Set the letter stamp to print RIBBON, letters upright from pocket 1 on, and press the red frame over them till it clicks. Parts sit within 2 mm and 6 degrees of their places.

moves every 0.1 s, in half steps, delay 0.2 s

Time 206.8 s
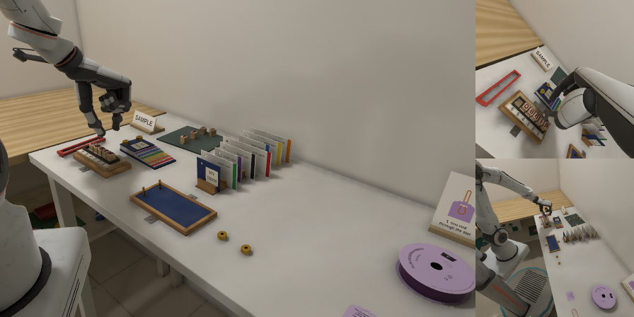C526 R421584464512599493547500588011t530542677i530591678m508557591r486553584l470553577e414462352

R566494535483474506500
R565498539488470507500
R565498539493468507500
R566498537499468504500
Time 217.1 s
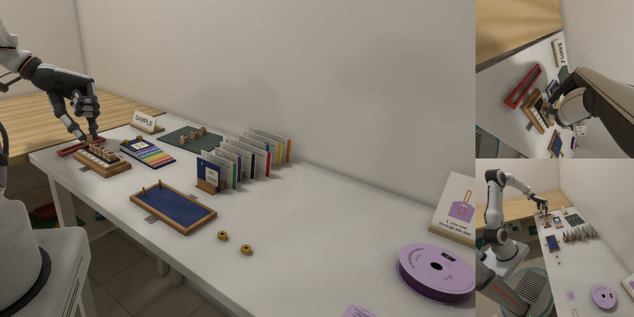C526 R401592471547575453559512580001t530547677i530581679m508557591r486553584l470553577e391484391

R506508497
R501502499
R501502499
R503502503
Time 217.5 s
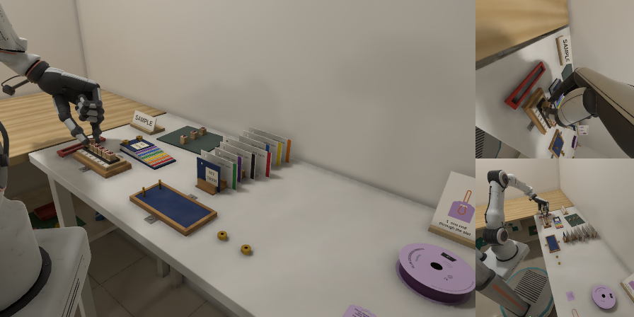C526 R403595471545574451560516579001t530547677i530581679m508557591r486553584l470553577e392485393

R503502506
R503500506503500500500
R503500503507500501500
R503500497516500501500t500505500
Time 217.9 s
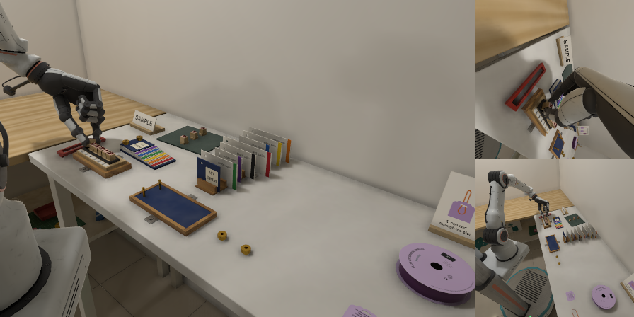C526 R403596472545575451560516579001t529546677i530580679m508557591r486553584l470553577e392486394

R504500490526500502500t501508499i500496499
R504502484528500502500t502509499
R504504481528498502500t503513497
R505506483524498501500t503515496i500496499
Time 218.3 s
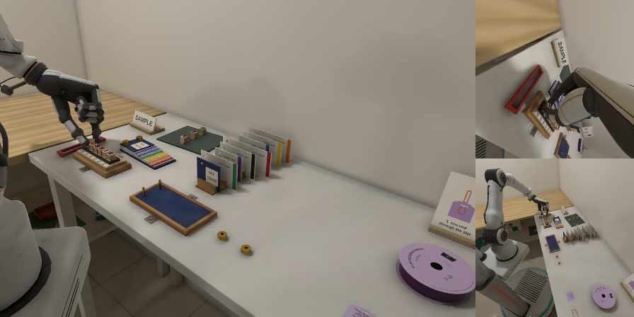C526 R402596471544581461560506580002t528545678i530579679m508557591r486553584l470553577e393482390

R505506486518500501500t503517495
hold
R506504497503500500500t499503499
Rt498503499
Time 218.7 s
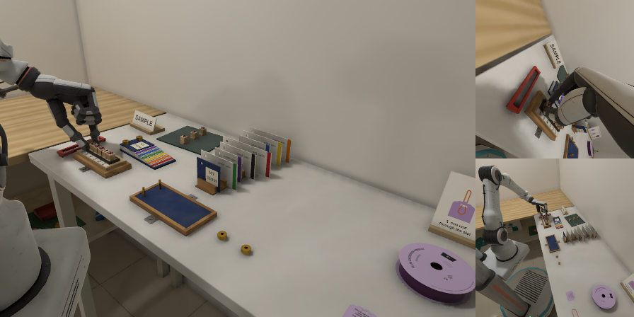C526 R402597469543586474559494580000t530548678i531580680m508557591r486553584l470553577e394477383

Rt500504499
Rt504493499i500504500
Rt504495499i499504500
Rt505495499
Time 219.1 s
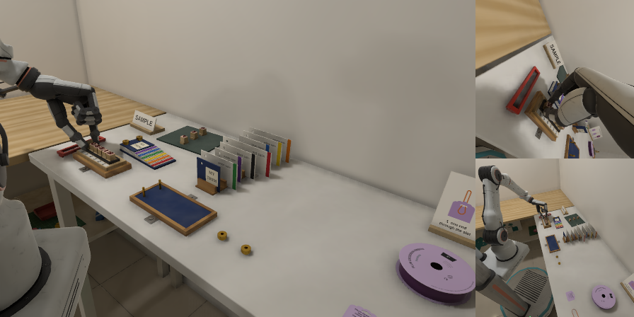C526 R402597469543587475559494580002t530545678i530580679m508557591r486553584l470553577e394477383

Rt503491500i500505501
Rt502490501i501505501
Rt500492501i501503501
Rt498500501
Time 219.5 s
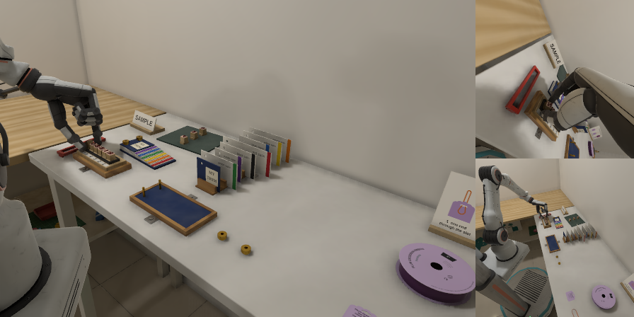C526 R403597469543586474559494580014t533536677i530586680m508557591r486553584l470553577e394477383

Rt497505501i500502500
Rt497508500i500504500
Rt498506499i499504500
Rt497510498i500504500
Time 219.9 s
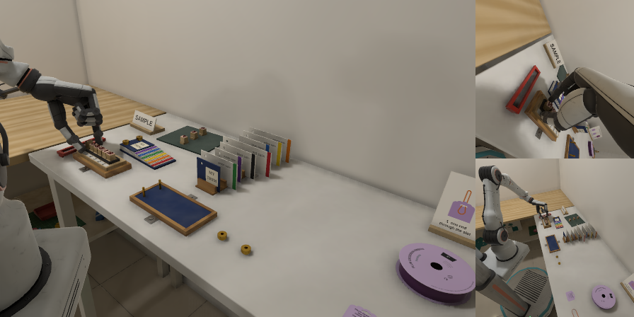C526 R403598469543586474559494580016t531536678i531588680m508557591r486553584l470553577e394477383

Rt497513497i500504500
Rt498513497
Rt501506499i500501500
Rt502502499i500499499
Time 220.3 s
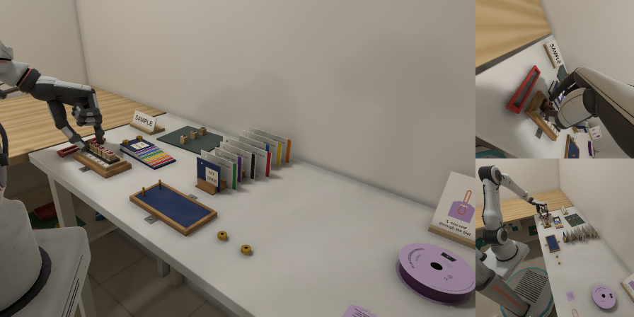C526 R403598469543586474559494580010t528544677i530593680m508557591r486553584l470553577e394477383

Rt501499500
Rt501497501
R503498500t501496501i500498499
R497494503501506499500t501496501
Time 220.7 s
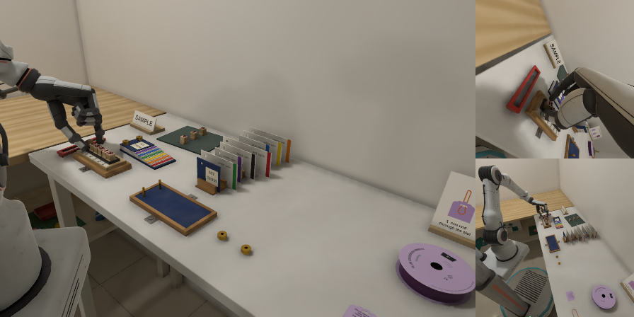C526 R403597469543586474559494580010t528543676i530593679m508557591r486553584l470553577e394477383

R495492506501508499500t501497501
R496496504500506500500t501500500
R500498500t500502500
Rt500503499
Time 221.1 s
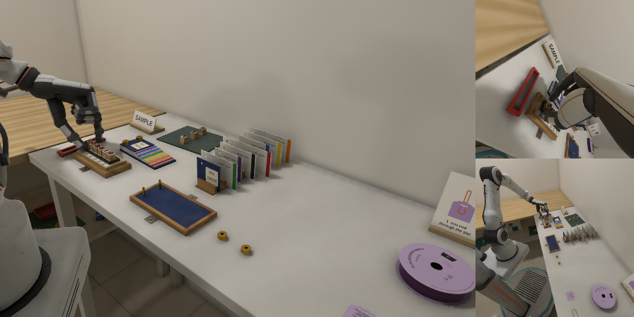C526 R402597470543586473563493578014t529539678i530591679m508557591r486553584l470553577e393478385

hold
Rt499509500i500496500
hold
hold
Rt500507499i500496500
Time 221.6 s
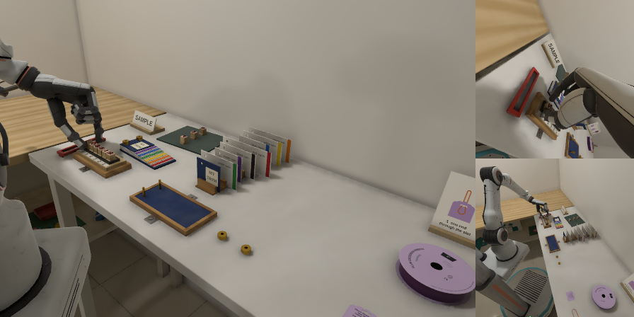C526 R402597470543586473563493577009t529543677i530590679m508557591r486553584l470553577e393478385

Rt500508498
Rt502507498i500496500
Rt502506498i500496500
hold
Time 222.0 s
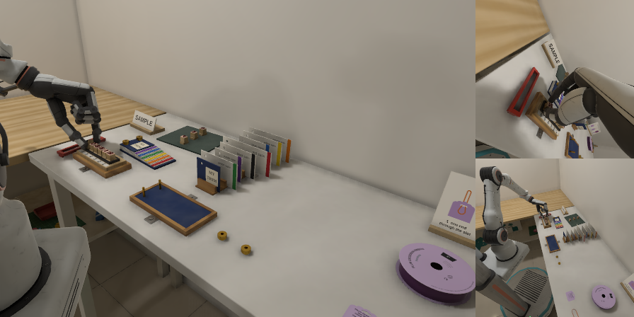C526 R401597470542586473563494578002t528548678i530584679m508557591r486553584l470553577e393478385

Ri500496500
Rt502507498
Rt502508498i499496500
Rt502509498i499494499
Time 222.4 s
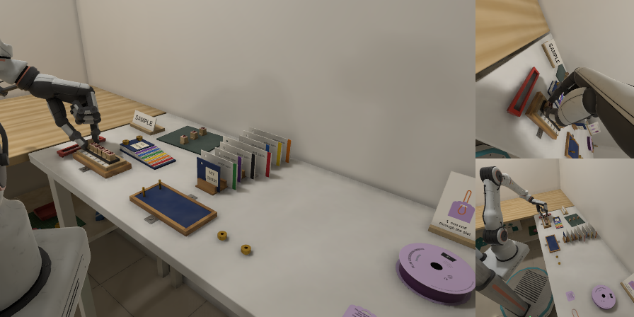C526 R401597470542586473563494578001t529547677i531582679m508557591r486553584l470553577e393478385

Rt502510497i499494498
R503498500501500501500t502512497
R506496500503502508500t503513497
R508492500508502515500
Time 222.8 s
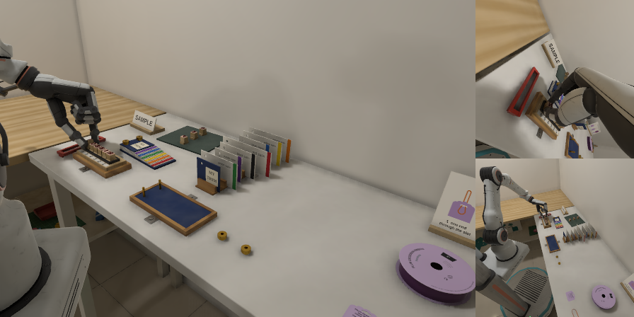C526 R401597470542586473563494578000t529548677i530581680m508557591r486553584l470553577e393478385

R510492498509502520500
R510494498508504521500
R510494498508504521500
R510494498511504521500
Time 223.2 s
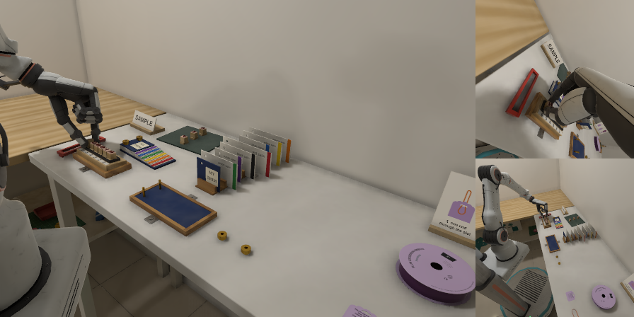C526 R402596470534591476564497577000t530549677i530582680m508557591r486553584l470553577e396475381

R508496497509502520500
R507496498508502518500
R506496503507502512500
R504498504509500505500
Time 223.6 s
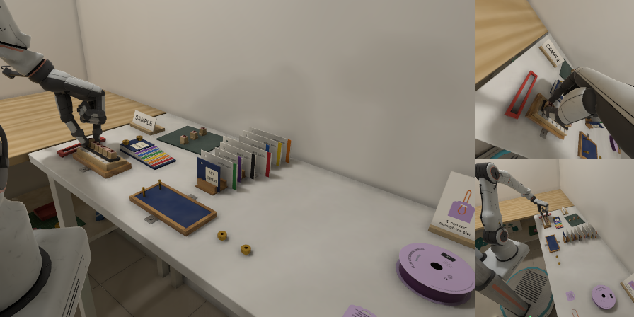C526 R402596470519596480566502575000t530550677i530583680m508557591r486553584l470553577e401471376

R504502498516500504500
R504504493520500505500
R505506489524500506500t500500499
R505508486523500505500
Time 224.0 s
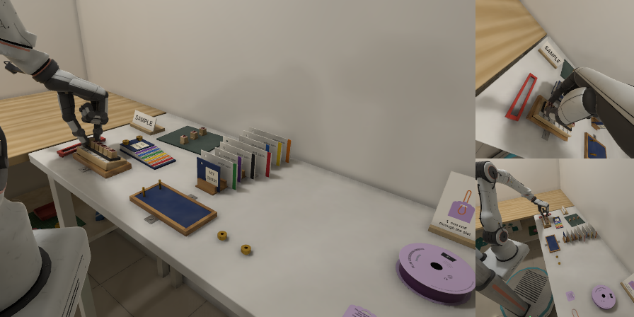C526 R403596470512599489566500575000t529549678i530582680m508557591r486553584l470553577e404468371

R505508486519500504500t501501498
R504506490513500504500t502505498
R501504493507500501500t502508498
Rt502510498
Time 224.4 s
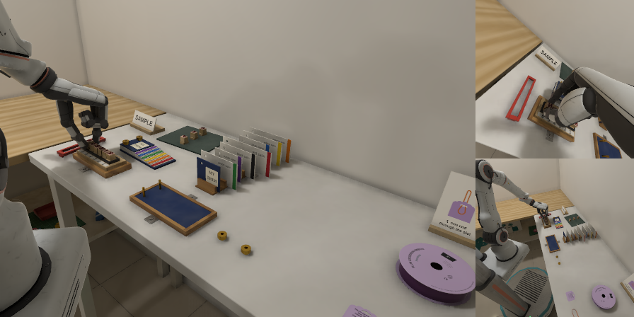C526 R403597469509600503566492575002t529546677i530580679m508557591r486553584l470553577e405466367

R501500496503500500500t502508500
Rt502505500
R501502499500500500500t502505500
Rt502506499
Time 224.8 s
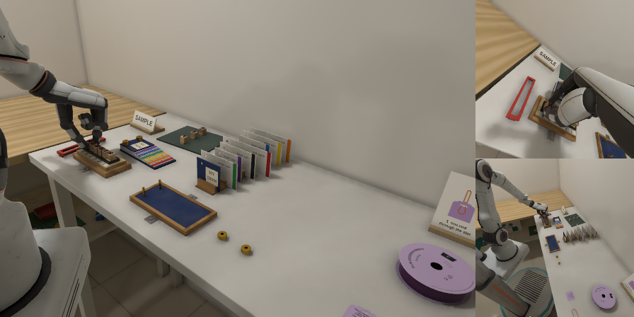C526 R403598468508599507566490574000t530548677i530581679m508557591r486553584l470553577e406466365

Rt502507499
Rt502508498
Rt504493500i500504500
Rt505496499i499504500
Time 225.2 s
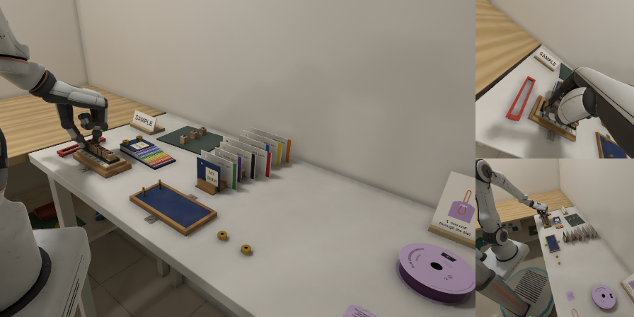C526 R403598468508599507566490574000t530549678i530581679m508557591r486553584l470553577e406466365

R503502500t505496498
Rt502495499i500504500
Rt499491500i501504501
Rt496486502
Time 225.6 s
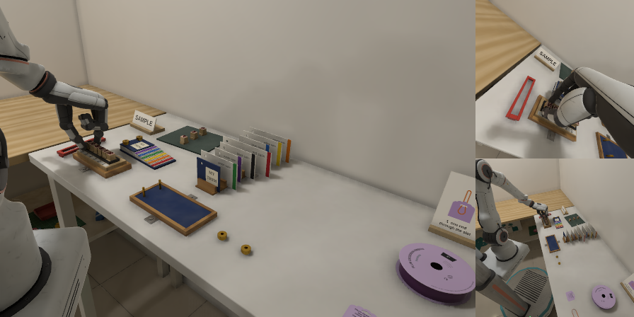C526 R403598468508599506566490574005t535545676i529585679m508557591r486553584l470553577e406466366

Rt496494501i500501500
Rt497503500i500504500
Rt498508500
hold
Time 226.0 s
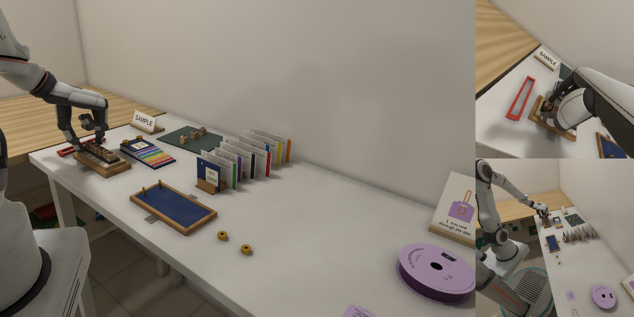C526 R403598468508599506566490574019t532533678i530589680m508557591r486553584l470553577e406466366

Rt499504500i500504500
hold
Rt499502499i500502500
R501494499t499502499i500499499
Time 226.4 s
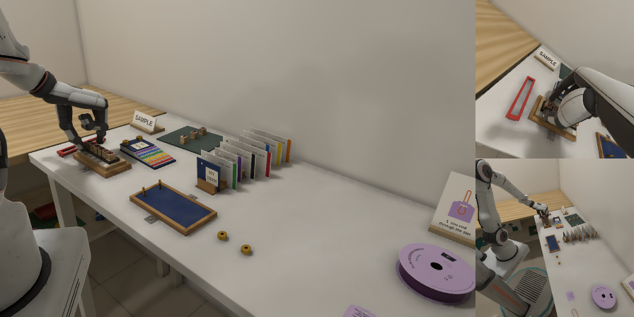C526 R403598468508599506566490574014t530541678i530594680m508557591r486553584l470553577e405466366

R501472499t500502498
R500454500500504500500t500501499
R496458507500516500500t500499500i500498499
R492476512499528501500t500499501
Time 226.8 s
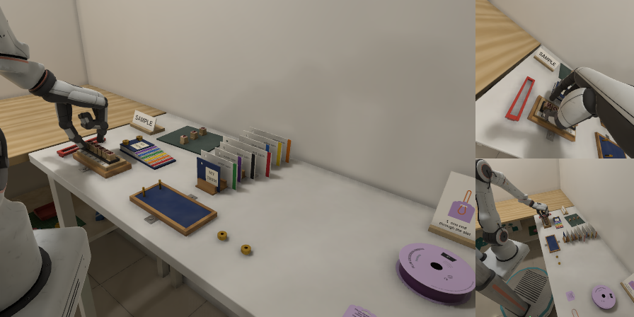C526 R403594468508599507566490574011t529543676i530594679m508557591r486553584l470553577e407465363

R488492516499534501500t500499501i500498499
R488500516499536501500
R486504515499536501500
R488502513500536500500
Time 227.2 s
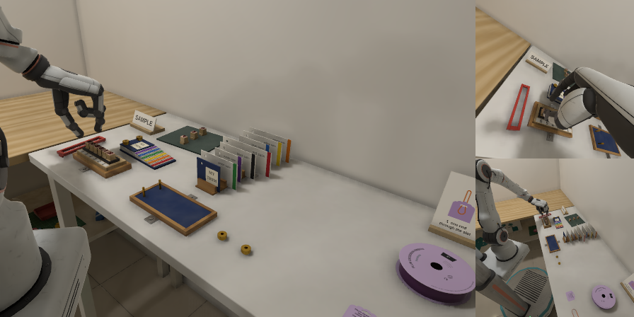C526 R402590470508600505579491561011t529542677i530592678m508557591r486553584l470553577e404466366

R489502514500536500500
R489502514499536501500
R488502516499536501500
R486502515499536501500
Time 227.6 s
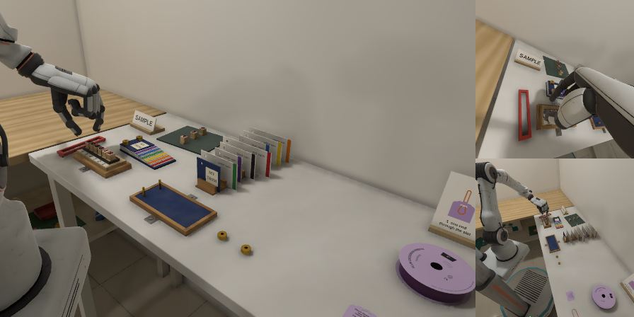C526 R398590473508600503592491537011t529542677i530591678m508557591r486553584l470553577e399472376

R488502513500536503500
R491502513501536501500
R491502513501536501500
R489504514500536503500
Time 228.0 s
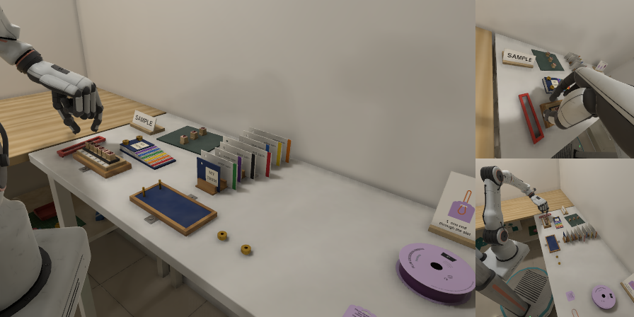C526 R395591477507600500599493510011t529542677i530591678m508557591r486553584l470553577e394479386

R489504514500536503500
R489504514501534501500
R489502514501536501500
R491502513500536503500
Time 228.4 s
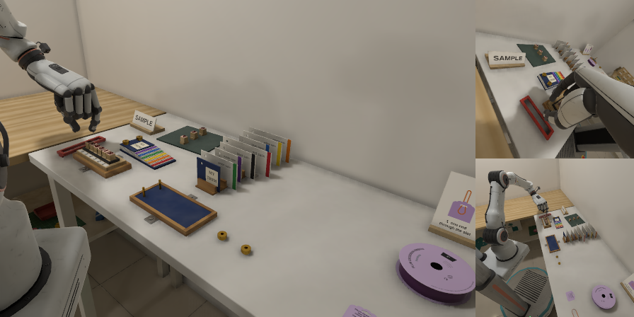C526 R392592480506600498598494483011t529542677i530591678m508557591r486553584l470553577e392487395

R491504513500536503500
R491506513501532501500
R495516509501522501500
R497524503501514501500
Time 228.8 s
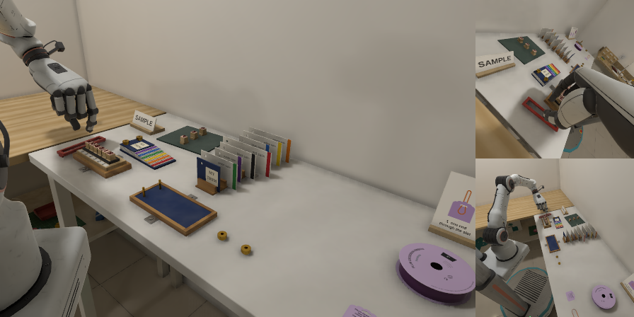C526 R389593483504600498590495456011t529542677i530591678m508557591r486553584l470553577e390497403

R500516500
hold
hold
R501498499
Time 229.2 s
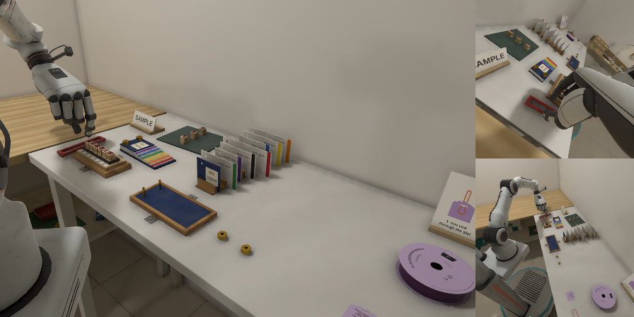C526 R388597485504600498584495445011t529542677i530591678m508557591r486553584l470553577e390503408

Rt492494500i504505500m499494526r500504510l501501505
Rt492492500i504507500m500523576
Rm501542581
Rm502538549l500500502
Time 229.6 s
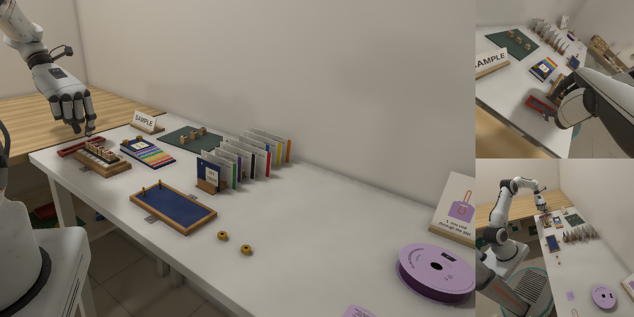C526 R388597485504600498584496446011t528541677i531592678m507554596r486554585l470554578e390503408

Ri500501500m501522513l500501502
Rm501509504
hold
hold
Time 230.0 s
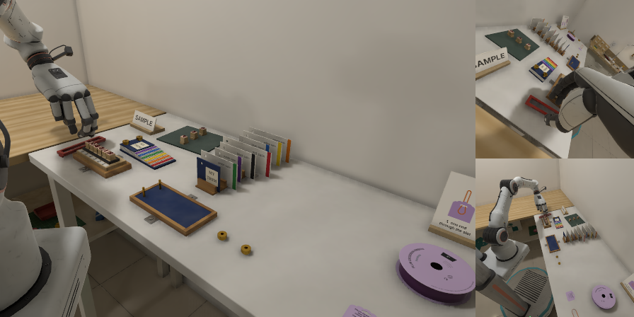C526 R388597485504600498584496446040t521534677i534598678m509593674r486557594l470555584e390503407

Rl500500501
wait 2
R501502499
R501518496
R501534496497500500500
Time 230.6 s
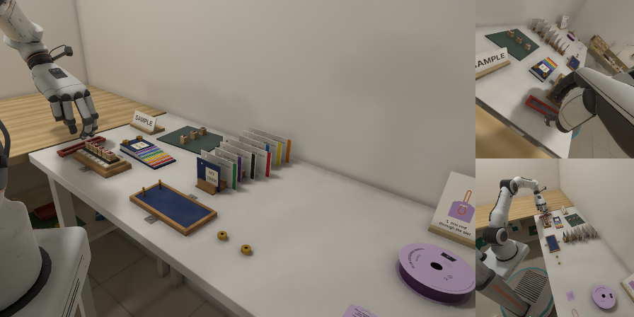C526 R388597485504600498584496446043t521534677i534598678m509598678r486557594l470555585e390503408

R501534496
R500528497
R501518499
R501512499
